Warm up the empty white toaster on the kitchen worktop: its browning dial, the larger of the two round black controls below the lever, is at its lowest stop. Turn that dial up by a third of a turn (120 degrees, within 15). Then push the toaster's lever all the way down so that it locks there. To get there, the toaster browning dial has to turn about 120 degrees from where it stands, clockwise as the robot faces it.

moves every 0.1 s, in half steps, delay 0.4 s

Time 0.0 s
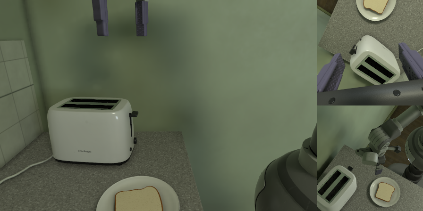C520 R484500365500600500431500428094e559421332

hold
R505506505502496502500
R512518512509492505495
R520534523515486508500
R525546533522480511490
R530558538528476512500
R533566544531472516496
R535572547533470516500
R535574547535468517496
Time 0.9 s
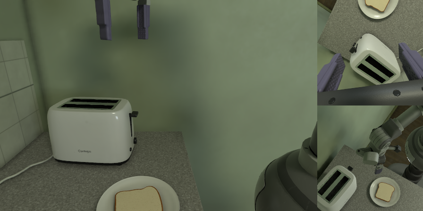C520 R485503367498600504433501426094e561420331

R531576548535470517500
R529576546535470517496
R526572543531472516500
R521562535526474512500
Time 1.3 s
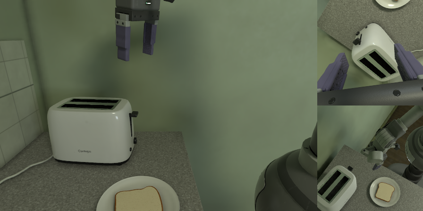C520 R489512373490598517443508418080e565419330

R516556530524478511500
R513554522518482510496
R510554517513486508500
R508538513511488506500e392540398
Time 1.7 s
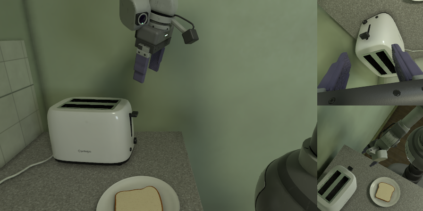C520 R495526382475590534458522412072e566419329

R506524511511490505500e393548392
R504514512513490506500e408552406
R506518515513492506500e415554429
R505524518513490506496e415560444
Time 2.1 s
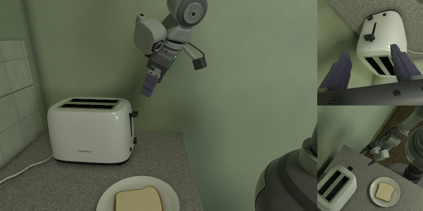C520 R498535386466585541466529411068e557421326

R505542523517486508500
R506566529524480511492
R508588539530474514500
R504600544535470515497e342706515
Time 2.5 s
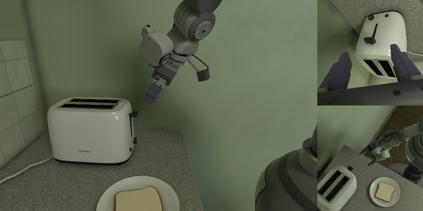C520 R499540388460581543471534410068e541429311

R502604544535470517500e366712540
R499608538531472516497e397708553
R495608533528476514500e427690555
R488608528524478513500e453676555
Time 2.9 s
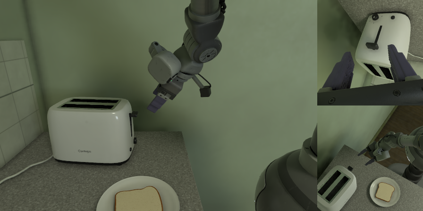C520 R500550392451573548478543412060e520448304

R485600522520482511500e472648546
R482590517516484510500e485624538
R484572512511488506500e492592525
R485556508509492505497
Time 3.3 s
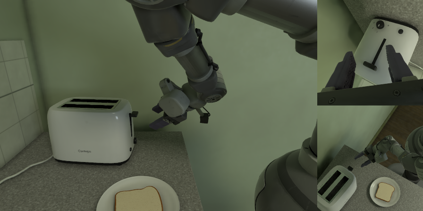C520 R499567399437559551488557419054e501482311

R491536505505496503497
R494518503502498502497
R498508500
hold
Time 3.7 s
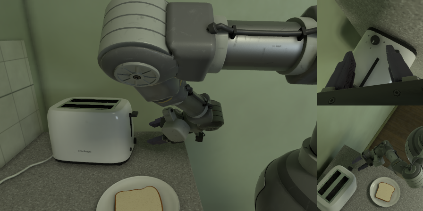C520 R496582403429550550493565425054e497504318

hold
hold
hold
hold
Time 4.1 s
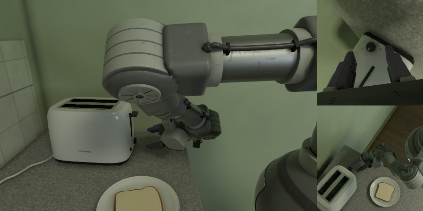C520 R495587404428548550494567426051e497509319

R494502503508500499497
R487508508518500499491
R478512513528500498500
R472516518534500497486
R469518523534500497500
R467520523534500497497
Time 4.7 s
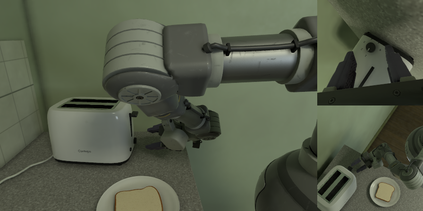C520 R494587404428547550494568427051e497510319

R467518525528500498500
R469516523522500499500
R475510520
R480508515
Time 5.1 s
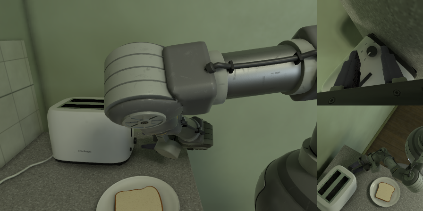C520 R490590407428538558495581441034e497517314

R489504510502502500500
hold
hold
R500500500500500500481
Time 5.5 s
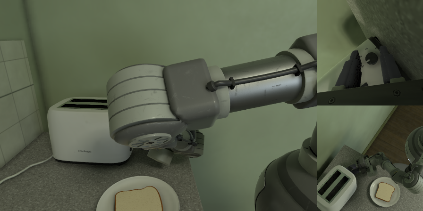C520 R485593411428532562496587451034e498523313

hold
hold
hold
hold
hold
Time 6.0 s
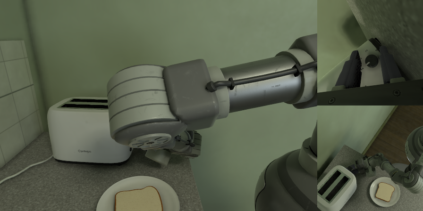C520 R484593412429531563496587451034e498523313

hold
R500498498490500501500
R500500498478500501500e495474519
R500500498464500503500
R502500498458500504500
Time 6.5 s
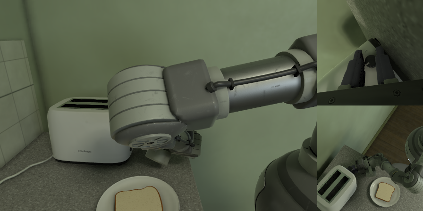C520 R484593412429531563496587451023e498523313

R502500498454500505500
R501500496454500505500
R499500496452500505500
R499500496452500505500
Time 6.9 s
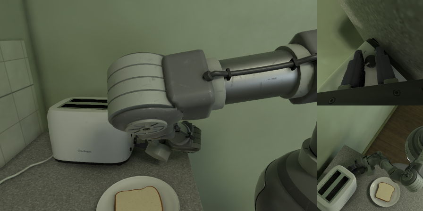C520 R484593412428539558495580440023e498520316

R499500496452500505500
R499500496454500505500e511464561
R499500496454500505500
R499500496454500505500
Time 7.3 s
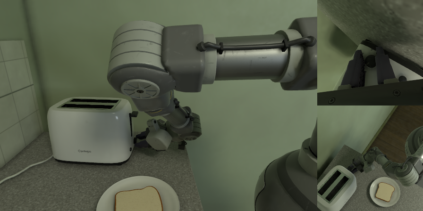C520 R484594411427552545493560420023e497510326

R499500496452500505500
R499498496452500505500
R499498496452500505500e521482562
R499498496454500505500
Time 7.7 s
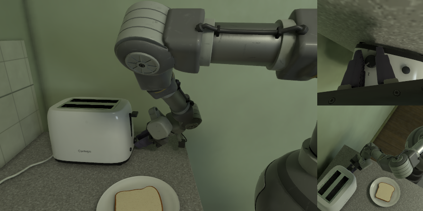C520 R484594411426561529492535407023e499502337

R499498496454500507500
R499498496454500507500
R499498496452500505500
R499498496452500505500e526508557
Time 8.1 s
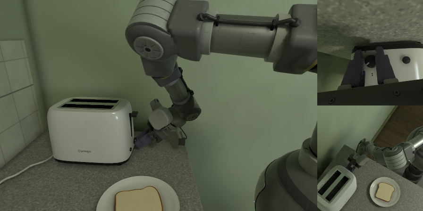C520 R484594410425565511491507401023e502497348

R499496496452500505500
R499496496454500505500
R499496496454500505500
R499496496452500505500
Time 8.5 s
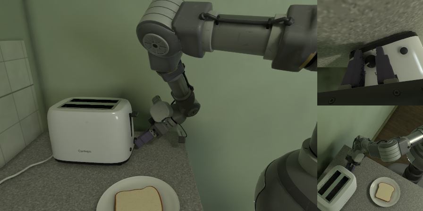C520 R484594409423563493492479403023e506496358

R499496496452500507500
R499496496452500507500
R499496496454502505500e528536542
R499494496454502505500
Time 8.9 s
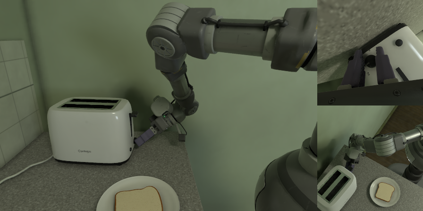C520 R484594408422557476492453412023e511498367

R500494498454500505500
R500494498456500504500
R500494498464500505500
R498496500474502504510
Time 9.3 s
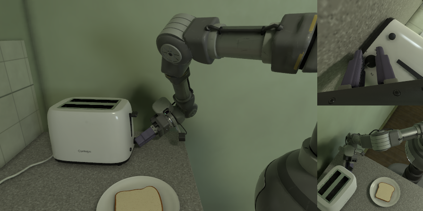C520 R484594408420546462494430429023e516502375

R498496500
hold
R498498500498500502500
hold
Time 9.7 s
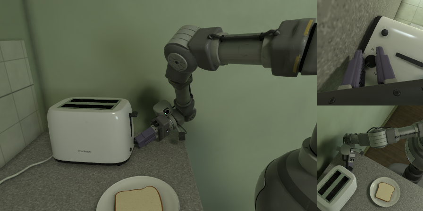C520 R484593407419534452495415448023e521508381

R502500500
hold
hold
hold
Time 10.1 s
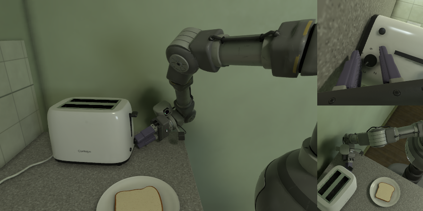C520 R483593407419531450496413452033e523509383

R512496498510500499500
R524492497520498497497
R535482493531496493500
R539472490539494490500
R539464488543492488497
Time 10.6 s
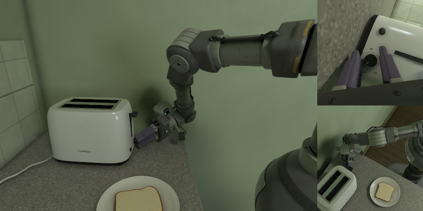C520 R483593408419531450496413452033e523510383

R533456487546492485491e459426437
R526448486546490485500e460426431
R522442487546490483494e460424421
R518438487546490481500
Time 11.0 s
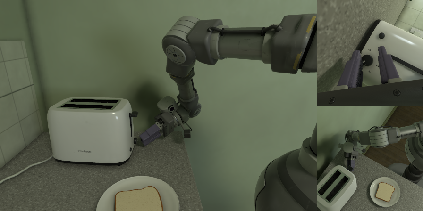C520 R488591407420540455494421439030e520503380

R514434488544490480495
R510430488544490480500
R506426489543490478500e479426396
R503422492543492478500e481430385
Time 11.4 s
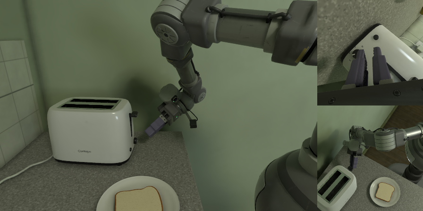C520 R494582405427560466491443418015e513491369

R499418490543492476491e487434379
R491416491543494474500e494438374
R481420493540494472500e498450373
R459440496532496471500e494476388
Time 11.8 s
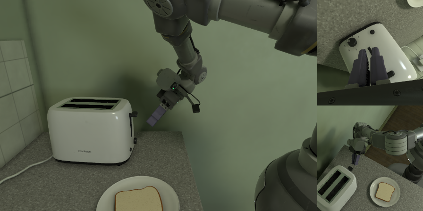C520 R495572403435573478491463407009e509477354

R439466499523498475500e489502413
R439498501513498480500
R456520500
R480522501
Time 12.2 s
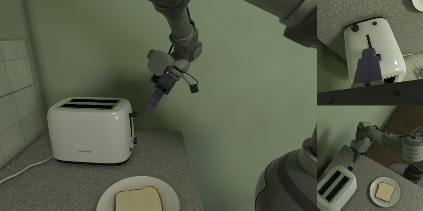C520 R494557402449586497491491401000e507467333

hold
hold
hold
R500512500
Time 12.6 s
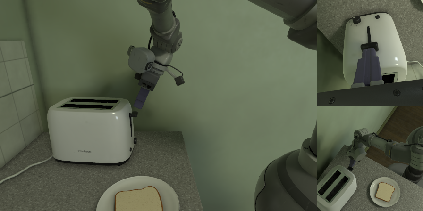C520 R485556402459591503492500400000e505468322

R500526500
R500542500
R500550500e487534508
R500556498
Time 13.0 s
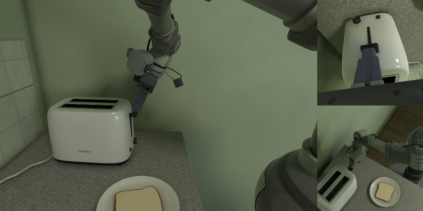C520 R485557402459591503492500400000e505470323

R500558500
R500558500
R500556500
R500550500
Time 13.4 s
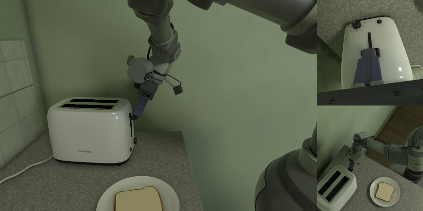C520 R485563402459591503492500400000e504473324

R500544500e491530505
R500536498e490532503
R500528500e492526501
R502518500e496514501
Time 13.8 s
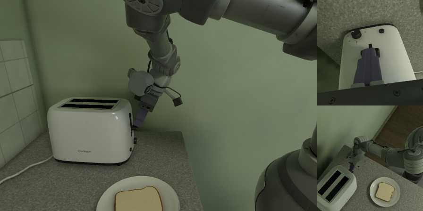C520 R485574402459591503492500400000e502478326

hold
hold
hold
hold
